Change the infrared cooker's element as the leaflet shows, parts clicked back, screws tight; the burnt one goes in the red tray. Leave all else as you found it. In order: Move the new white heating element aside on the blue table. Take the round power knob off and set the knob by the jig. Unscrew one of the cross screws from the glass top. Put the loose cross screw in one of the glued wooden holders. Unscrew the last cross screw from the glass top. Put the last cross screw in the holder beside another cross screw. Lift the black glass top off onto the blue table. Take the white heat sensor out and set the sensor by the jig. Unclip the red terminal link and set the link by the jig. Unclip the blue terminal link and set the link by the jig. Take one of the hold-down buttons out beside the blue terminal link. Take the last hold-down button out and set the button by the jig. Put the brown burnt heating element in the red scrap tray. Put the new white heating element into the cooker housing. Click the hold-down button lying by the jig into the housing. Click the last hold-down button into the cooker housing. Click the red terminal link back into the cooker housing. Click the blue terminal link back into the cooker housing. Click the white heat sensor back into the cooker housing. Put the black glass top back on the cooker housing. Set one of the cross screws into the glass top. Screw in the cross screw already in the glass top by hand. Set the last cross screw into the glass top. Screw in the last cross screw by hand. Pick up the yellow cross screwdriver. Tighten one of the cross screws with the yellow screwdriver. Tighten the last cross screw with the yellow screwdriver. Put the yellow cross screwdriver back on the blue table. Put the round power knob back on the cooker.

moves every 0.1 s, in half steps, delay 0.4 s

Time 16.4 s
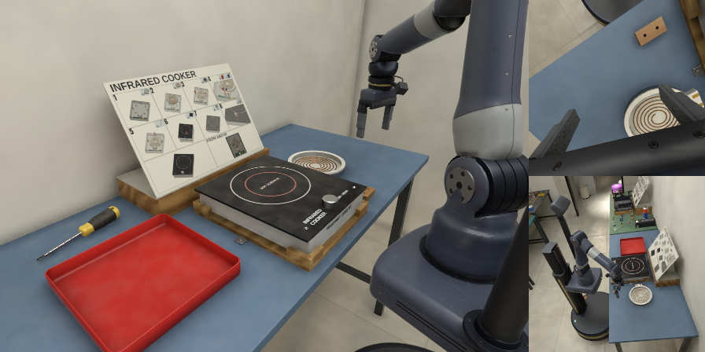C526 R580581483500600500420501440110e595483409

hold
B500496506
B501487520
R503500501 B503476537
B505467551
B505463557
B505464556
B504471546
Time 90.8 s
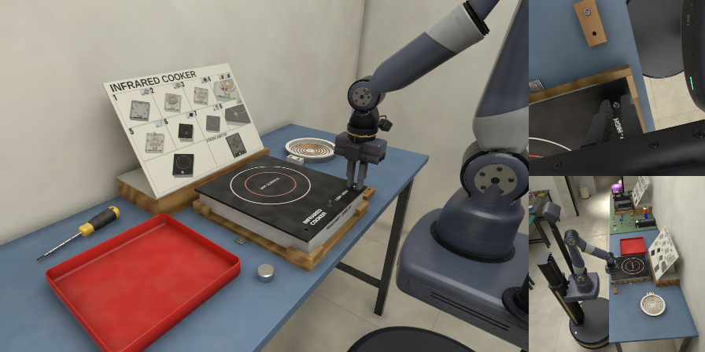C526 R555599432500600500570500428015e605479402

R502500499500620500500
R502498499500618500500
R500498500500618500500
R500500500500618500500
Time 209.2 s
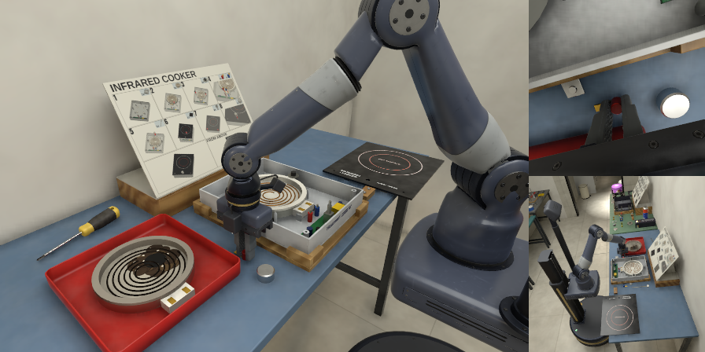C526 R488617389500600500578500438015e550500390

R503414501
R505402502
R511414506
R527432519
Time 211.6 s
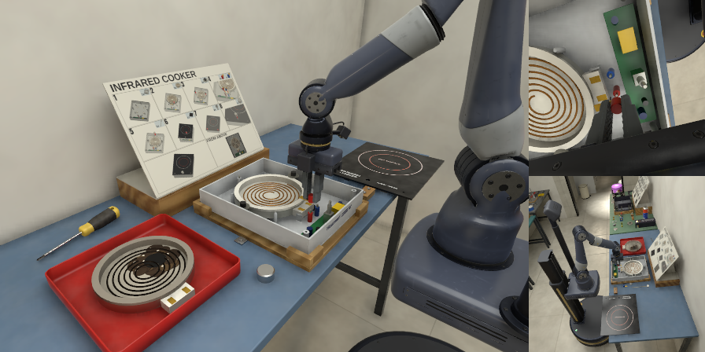C526 R526598415500600500578500438015e586482398

R503514501
R503514501
R503518501
R503518501
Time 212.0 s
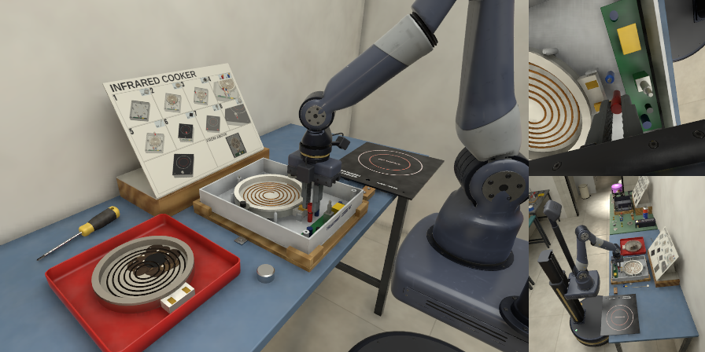C526 R526604415500600500578500437015e581483399

R503516501
R503506501
R503496501
R503494501
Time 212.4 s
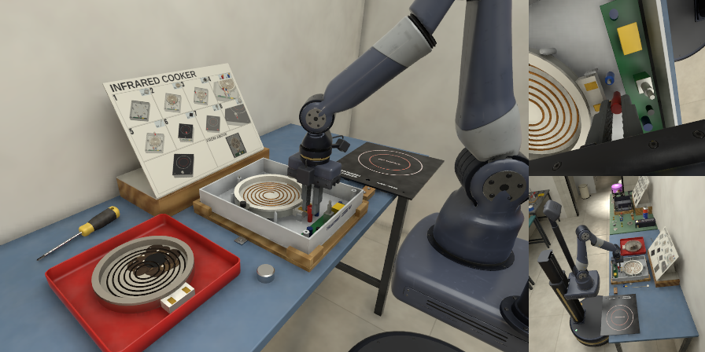C526 R526605415499600500578501437015e580483400

hold
hold
R503498501
hold
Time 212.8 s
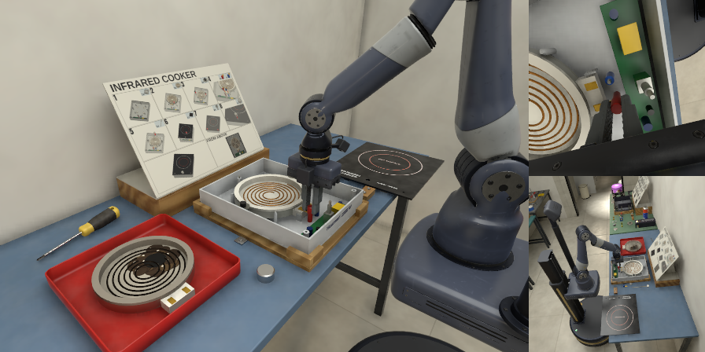C526 R526605415499600500578500437015e581483400

hold
hold
hold
hold
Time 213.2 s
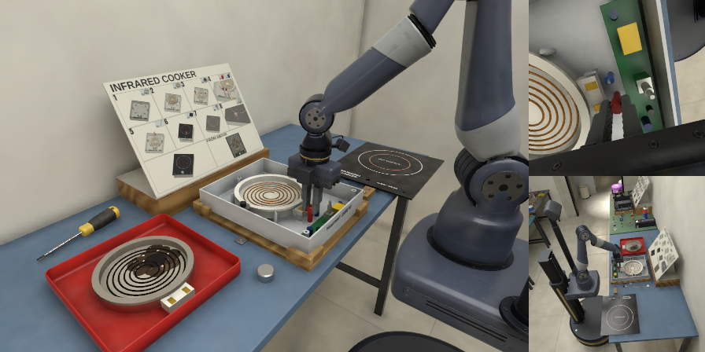C526 R526605415499600500578501437015e581483400

hold
hold
R503500501500500500515
hold
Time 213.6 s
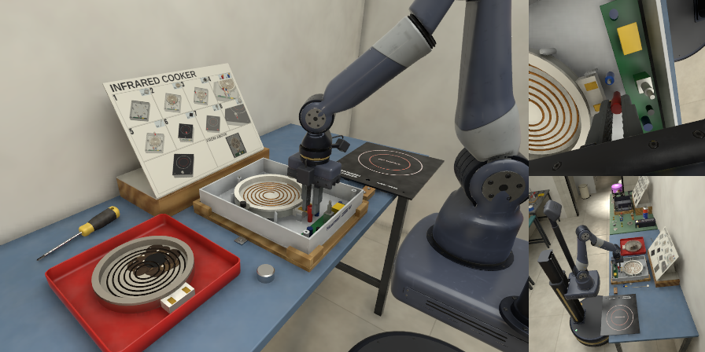C526 R526605415499600500578501437015e580483400

hold
R500498500
R501490502
R503454503
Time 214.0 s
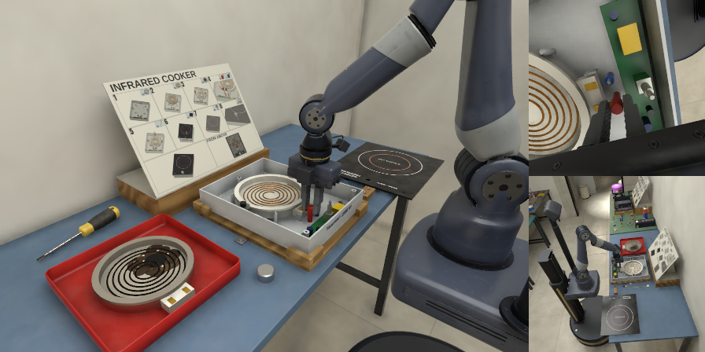C526 R526605415499600500578500437024e580483400

R509426512
R521440537
R534470564
R543490580
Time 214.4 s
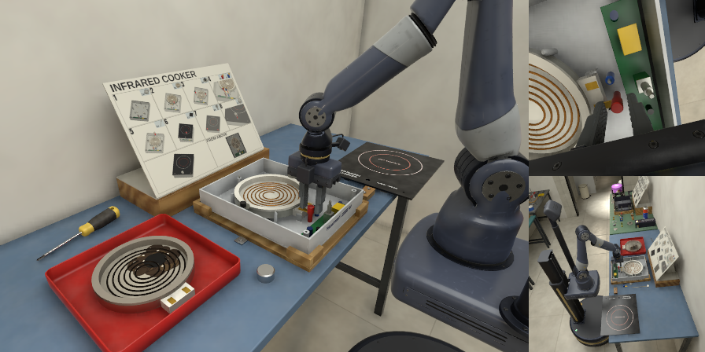C526 R526603415500600500578500437030e581483400

R547496587
R548500588
R548500588
R548502588
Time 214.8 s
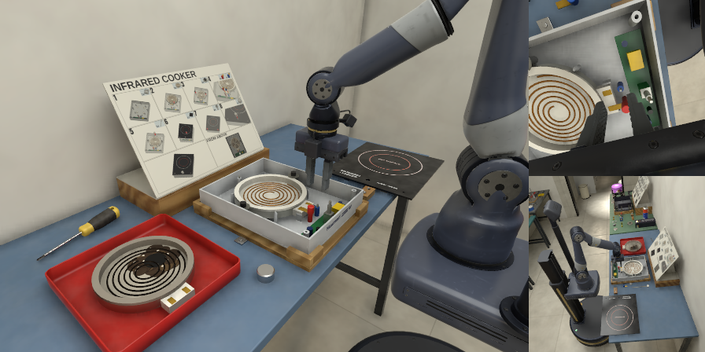C526 R531593425499600500578501437030e591480399

R546506583
R539522571
R530542553
R516570528
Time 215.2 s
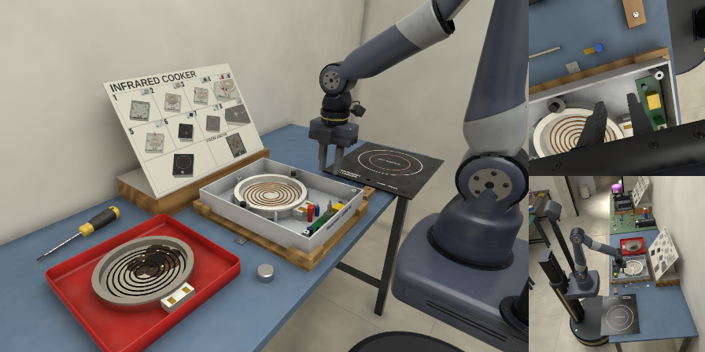C526 R542592443499600499578500437030e594480403

R506580510
R503550501
R502514499
hold
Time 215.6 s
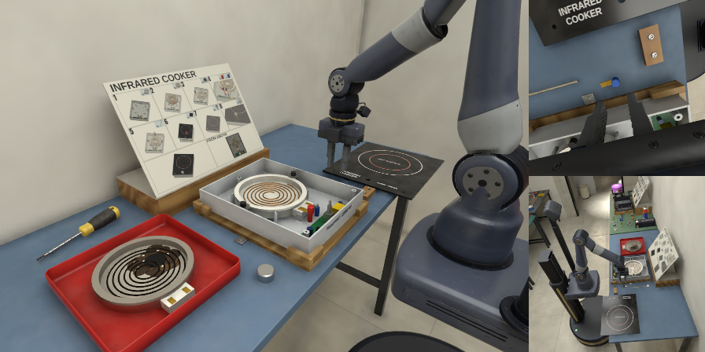C526 R549599457499600500578500437030e592482410

hold
hold
hold
R500500500
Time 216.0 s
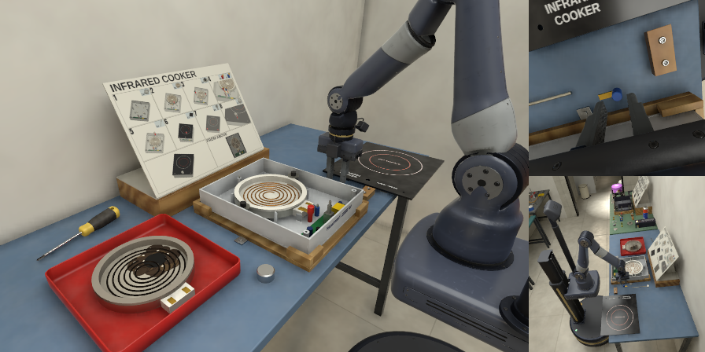C526 R550608457500600500578500437030e586485417

hold
R500500500
hold
hold
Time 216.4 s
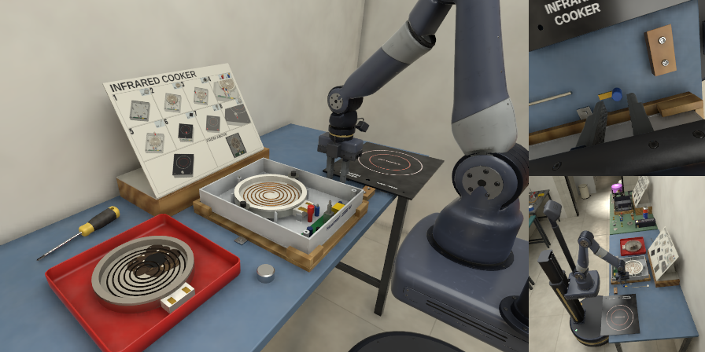C526 R550608457500600500578500437030e586485417

R500520500
R500540500
R502540499
R502526499
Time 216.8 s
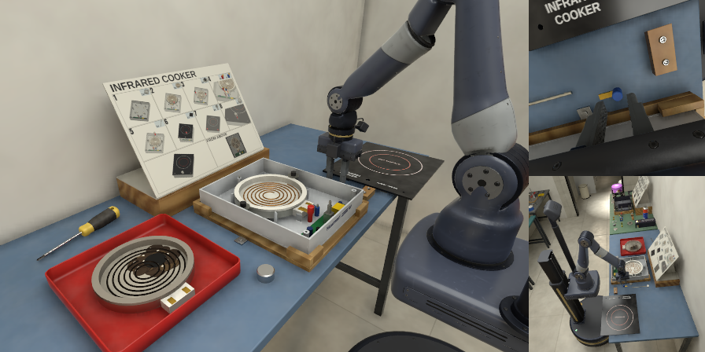C526 R549608457500600500578500437030e586485417

R502514499
R500508500
hold
hold
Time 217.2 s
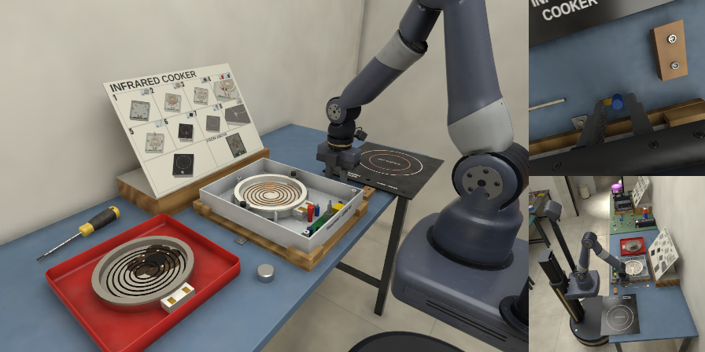C526 R549615457500600500578500437030e583487421

R502500499500500500470
hold
hold
R501498502
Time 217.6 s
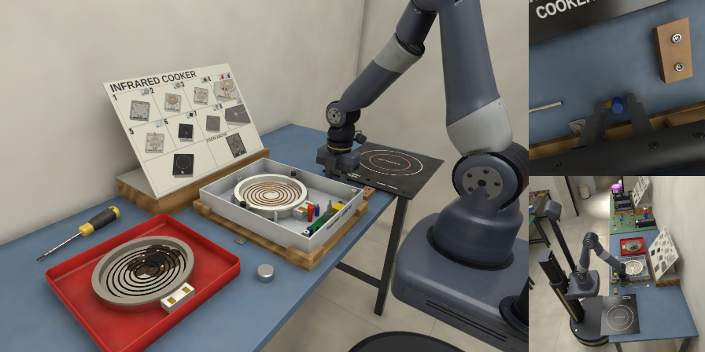C526 R549617457500600500578500437030e581488422

hold
hold
hold
hold
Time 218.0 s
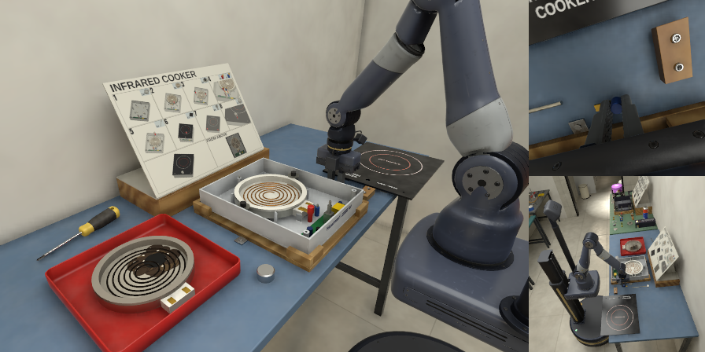C526 R549617457500600500578500437015e581488422

R502454499
R499410498
R497398493
R493410483
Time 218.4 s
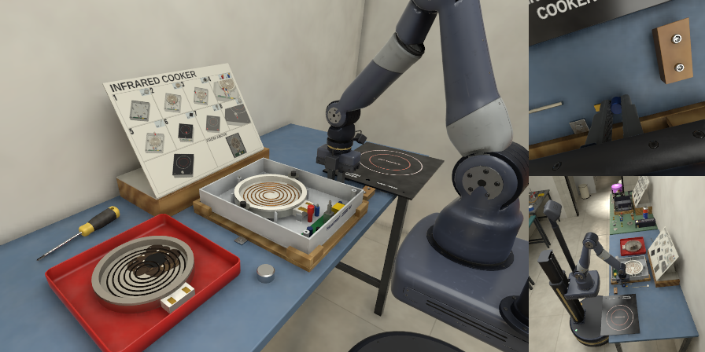C526 R549617457500600500578500437015e581488422

R483436462
R470462436
R460484417
R455496408
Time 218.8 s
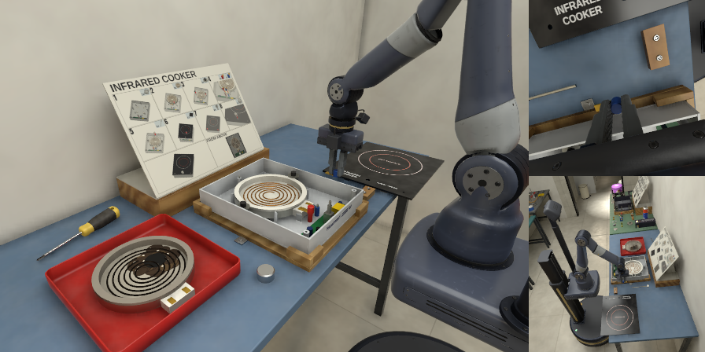C526 R549600456500600500578501437015e589483413

R453500404
R456504406
R462520420
R472534440
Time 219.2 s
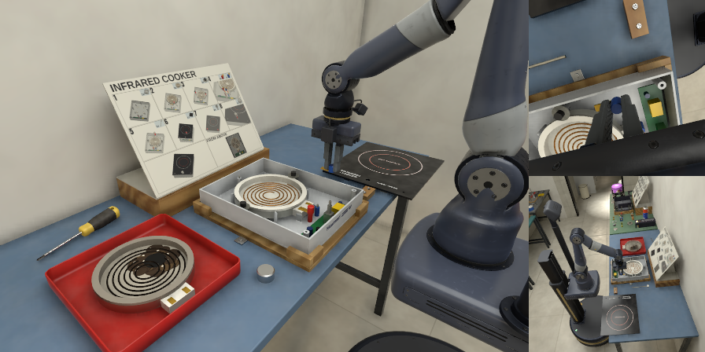C526 R542592442500600501578500437015e594480404

R485524467
hold
hold
R501500502
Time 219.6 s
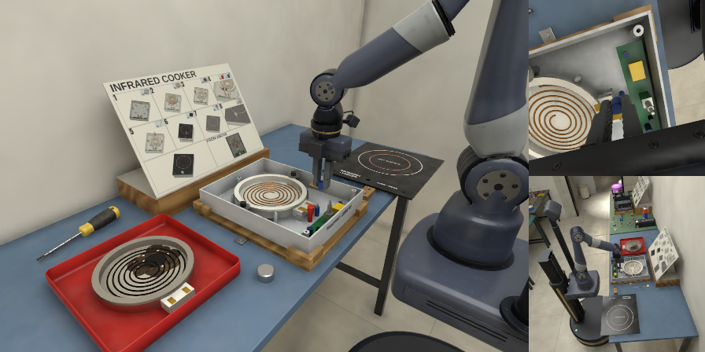C526 R532595424500600501578501437015e592480399

R501504502
R503518501
R504532500
R502530499
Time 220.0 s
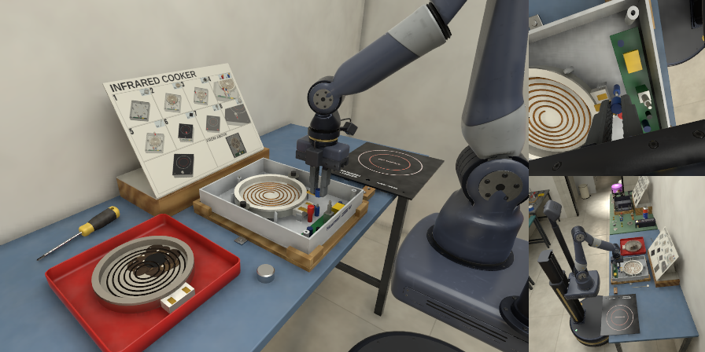C526 R531597421499600500578500437015e589481399

R500520500
R503516501
R503514501
R502514499
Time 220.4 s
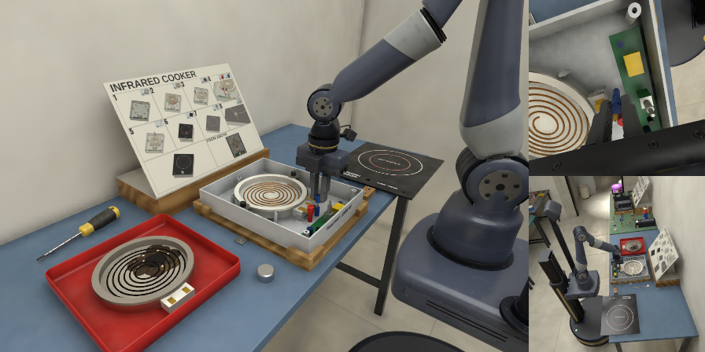C526 R531602421500600500578500437015e586482400

R502518499
R502518499
R503516501
R503506501
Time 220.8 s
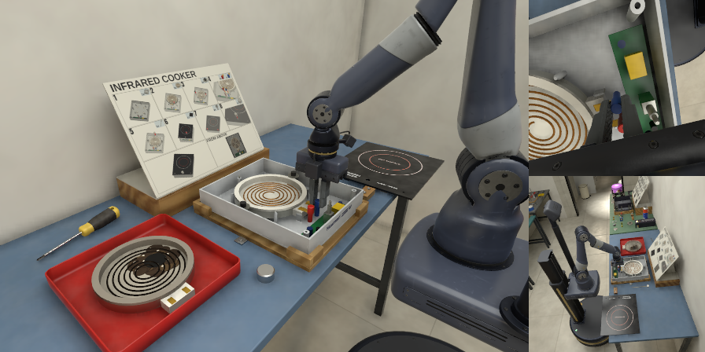C526 R531605421499600500578501437015e583482401

R503496501
R503494501
hold
hold
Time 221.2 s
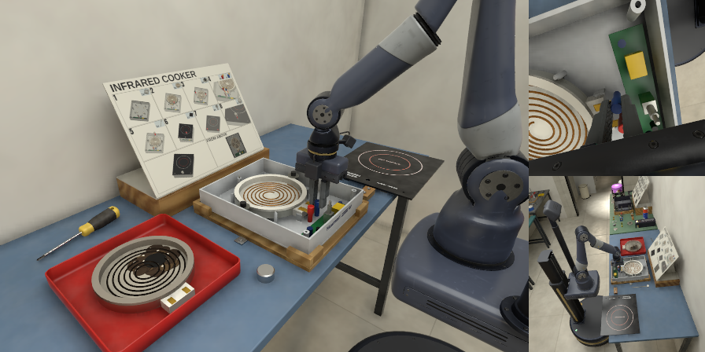C526 R531605421499600500578501437015e583483402

R503498501
hold
hold
hold
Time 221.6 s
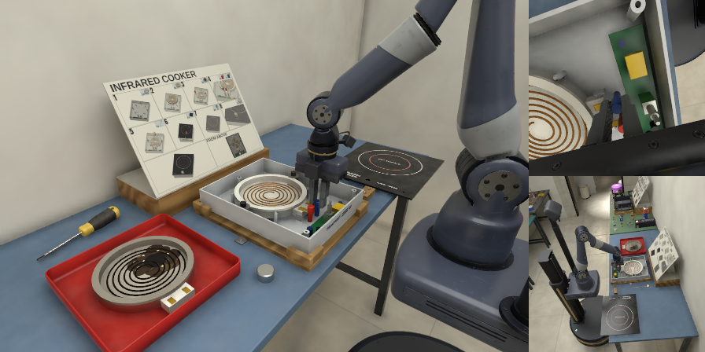C526 R531605421499600500578500437015e583483401

hold
hold
hold
hold
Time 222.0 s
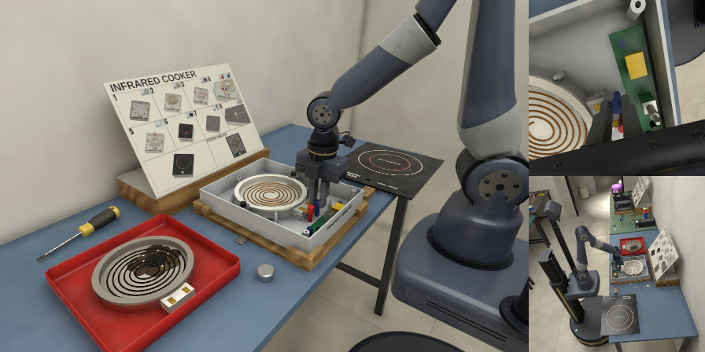C526 R531605421499600500578501437015e583483401

R503500501500500500515
hold
hold
R500498500
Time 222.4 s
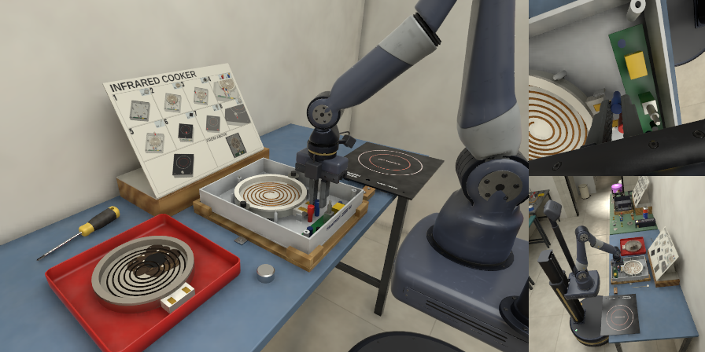C526 R531605421499600500578501437015e583483401

R500488500500504500500
R500452504500522500500
R497426519500538500500
R489440549500544500500
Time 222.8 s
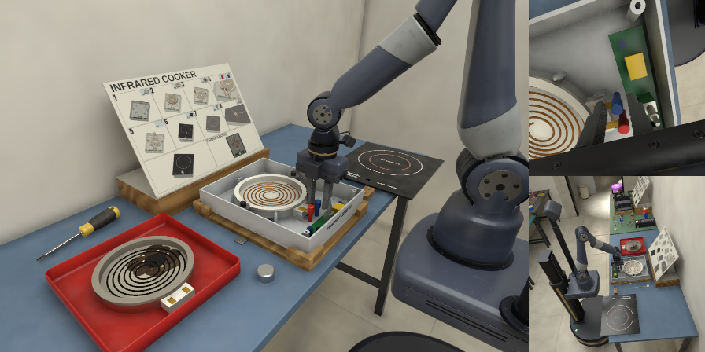C526 R531605421499600500578500437030e583483401

R482472578499546498503
R476492596499546498500
R473498601500546500500
R472500604500546500500
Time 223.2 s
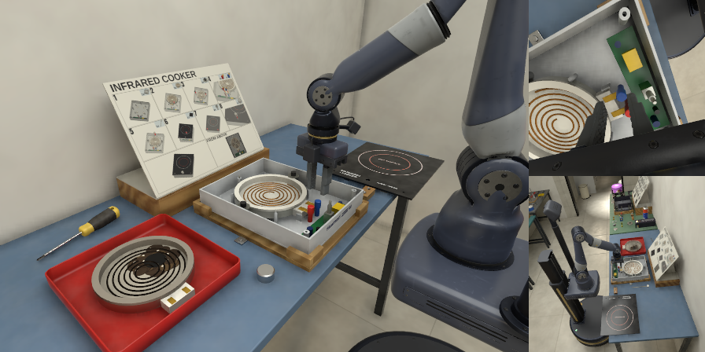C526 R530594424499600500564501423030e589481400

R474500603502546499500
R474500603502544499500
R474500603502544499500
R474500603502546499500
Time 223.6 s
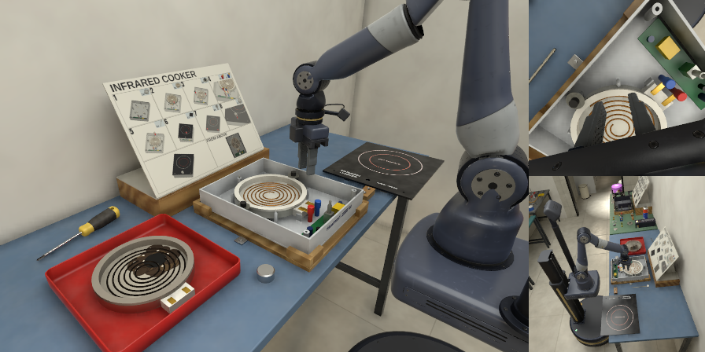C526 R525592445500600499534500406033e584483407

R474500603501546502503
R476500602501544502500
R476506598502544499500
R480524579502546499500
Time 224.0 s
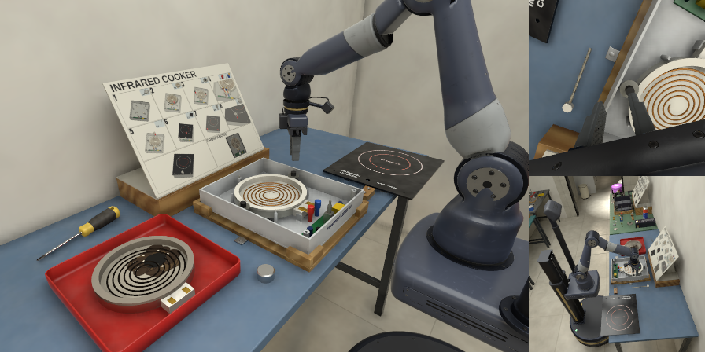C526 R519593468501600500500500400033e575489419

R485546555501546502500
R495574530501546502500
R499584509502540499500
R502554499502524499500
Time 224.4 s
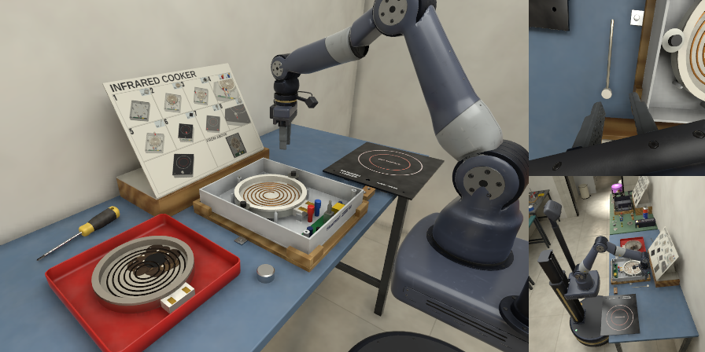C526 R514594489501600500466500406036e568499433

R501516497
hold
hold
hold
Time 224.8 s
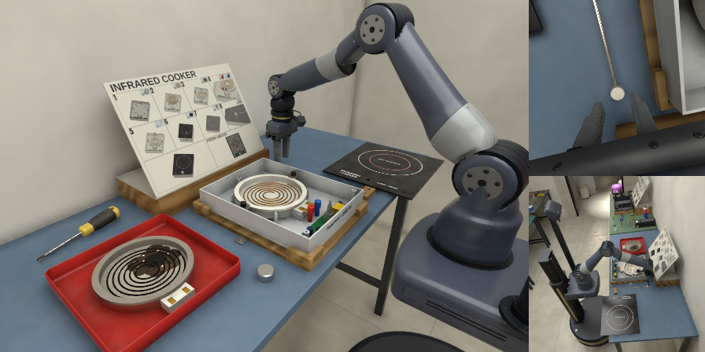C526 R513609495501600500438500421036e563508441

R502502499
R502520499
R500538500
R500536500
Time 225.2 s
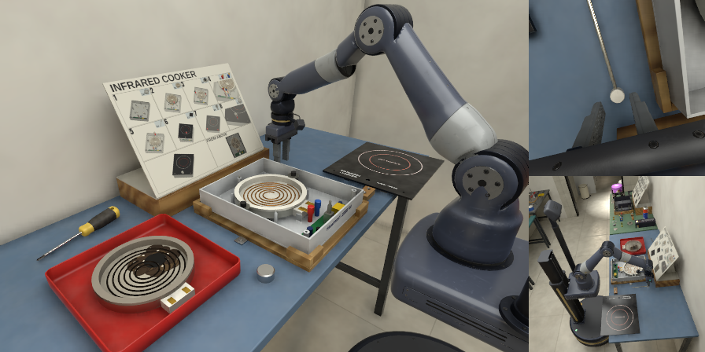C526 R513610495500600500437500422036e562509441

R502524499
R502514499
R502508499
hold
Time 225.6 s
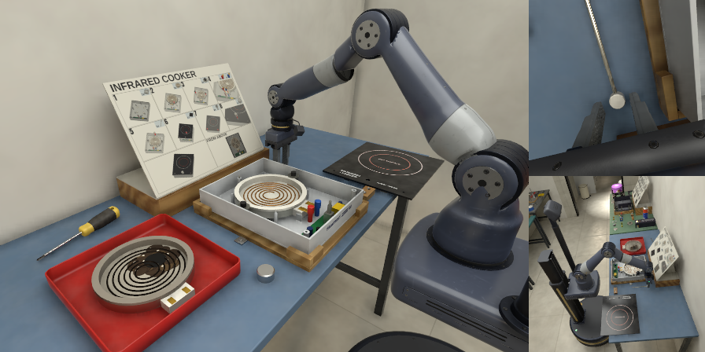C526 R512615495500600500437500422036e561511443

hold
R502498499500502500464
hold
hold
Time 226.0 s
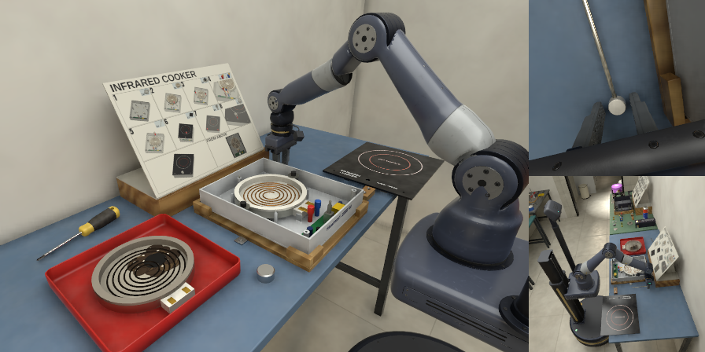C526 R512619495500600500438500422036e560512444

hold
hold
hold
hold
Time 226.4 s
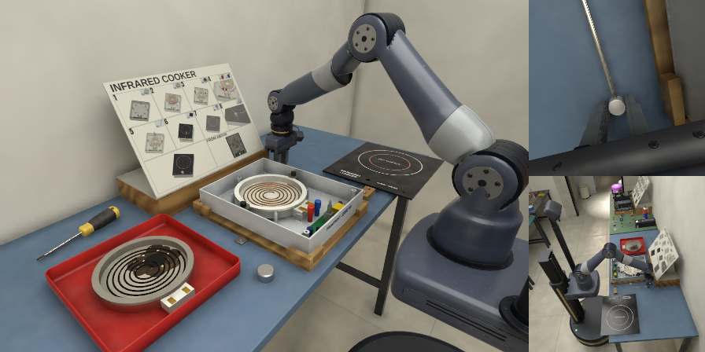C526 R512619495500600500437500422022e560512444

hold
hold
hold
hold
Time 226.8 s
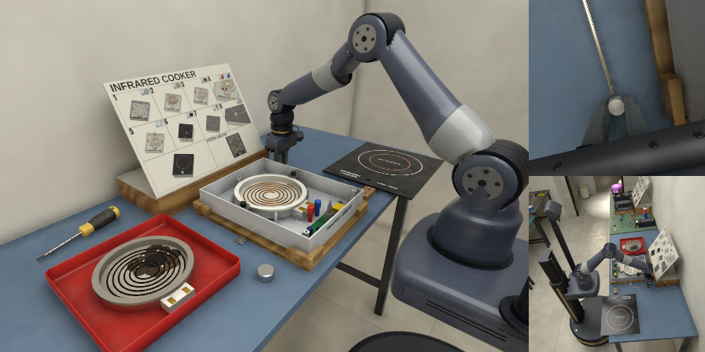C526 R512619495500600500437500422021e560512444

hold
R504452499
R501410497
R500394496
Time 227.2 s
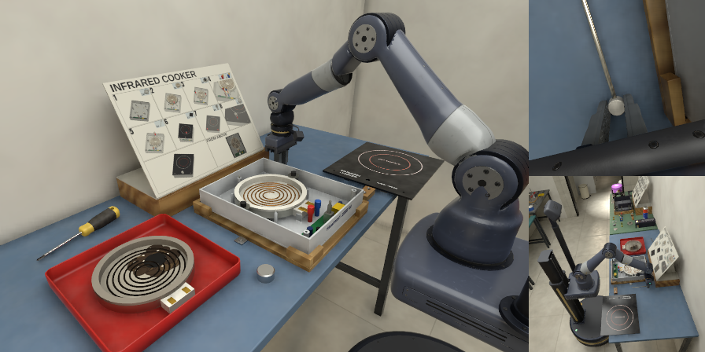C526 R512619495500600500437500422021e560512444

R494406490
R481430473
R464454452
R450478434
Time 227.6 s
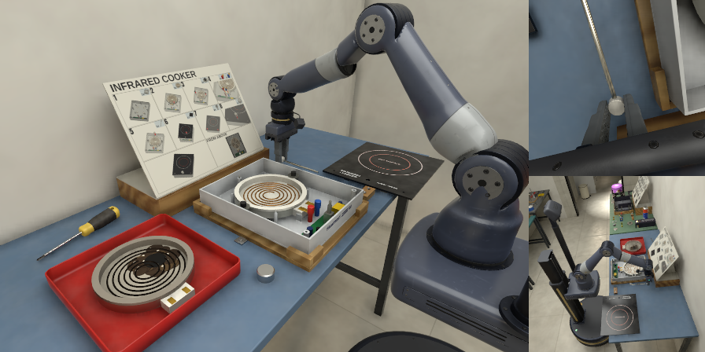C526 R512606495500600500437500423021e563508441

R441492422
R438498419
R438500419
R437500417
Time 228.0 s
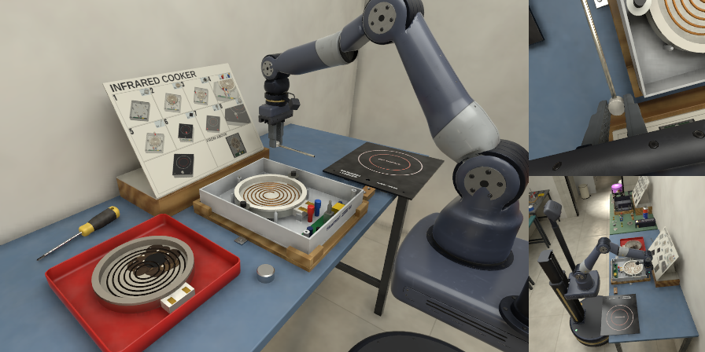C526 R506593487500600500437501423021e564503435

R440502420
R449516432
R460528447
R478520472
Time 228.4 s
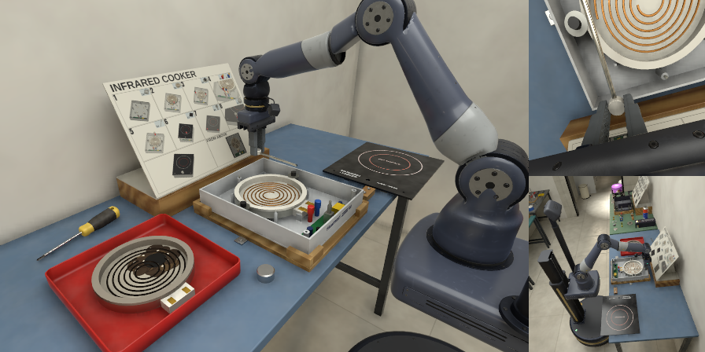C526 R492593470501600500437501423021e558502427

R496506491
hold
R503496501500498500500
hold
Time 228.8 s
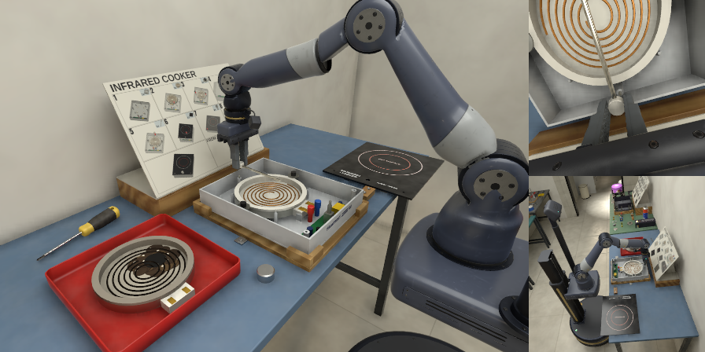C526 R481597456501600500437501423021e551505421

hold
hold
hold
R502516499
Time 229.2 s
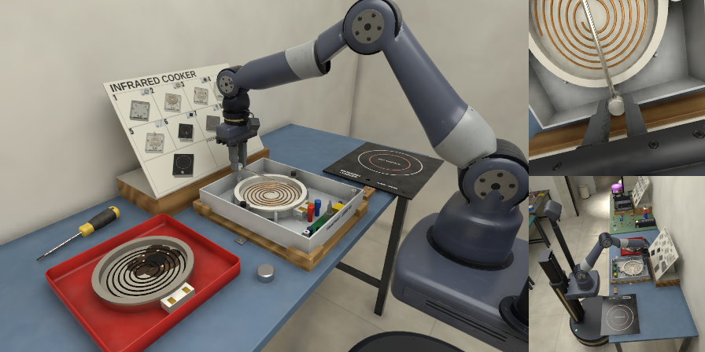C526 R481597456501600500437500422021e551506421

R502534499
R502532499
R504520500
R504516500
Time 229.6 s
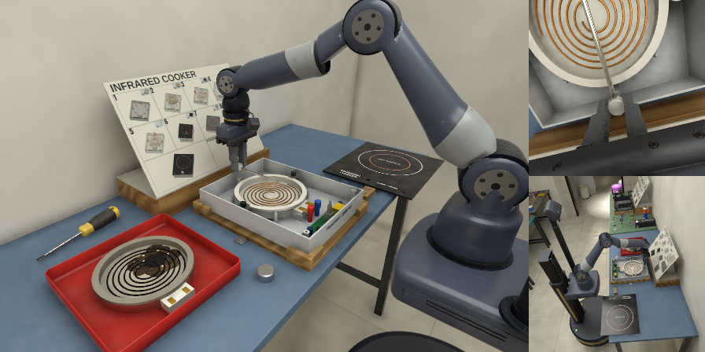C526 R481597456500600500437500422021e551506421

R502516499
R502516499
R502522499
R502524499
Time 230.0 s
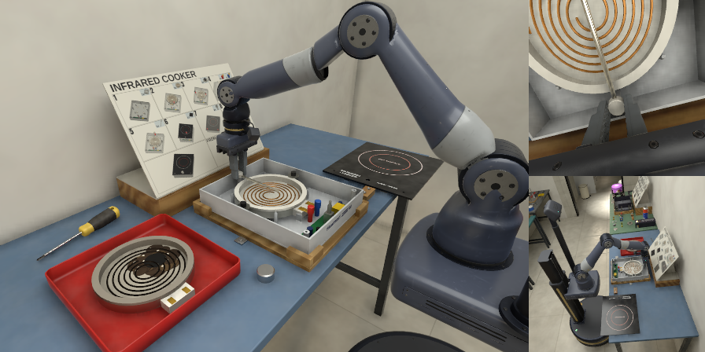C526 R481604456501600500437501422021e549508422

R502520499
R502508499
R502496499
R502494499
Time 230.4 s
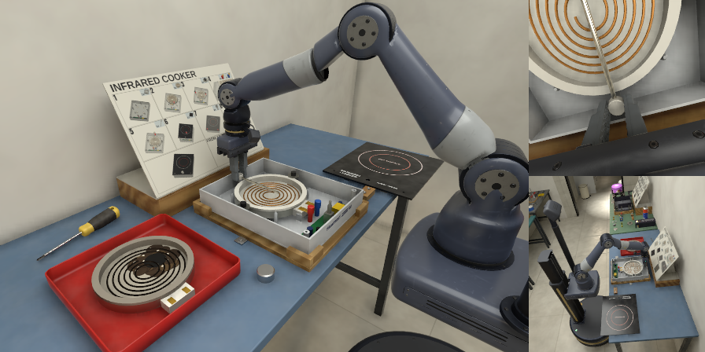C526 R481604456500600500437500422021e548508422

hold
hold
R502494499501500502515
hold
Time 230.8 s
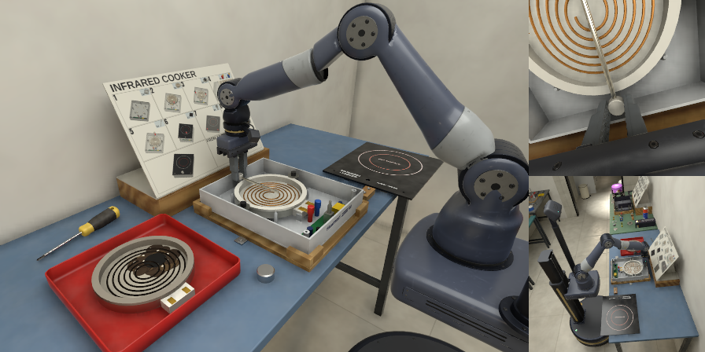C526 R481604456501600500437501422021e549508422

hold
hold
R504476500
R509436501
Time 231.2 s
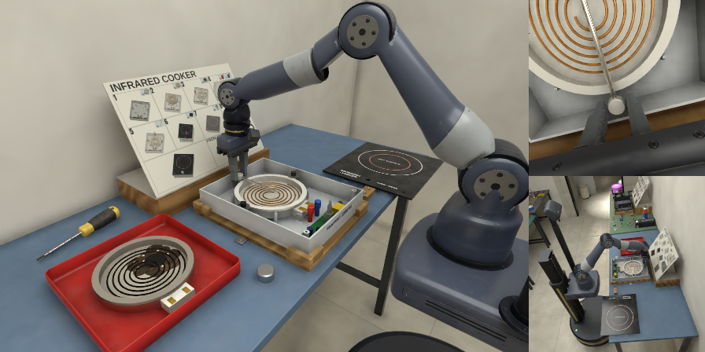C526 R481604456500600501437500422031e549508422

R531426503498506505500
R562452505498516516500
R587482508496524523500
R601494510497528525500
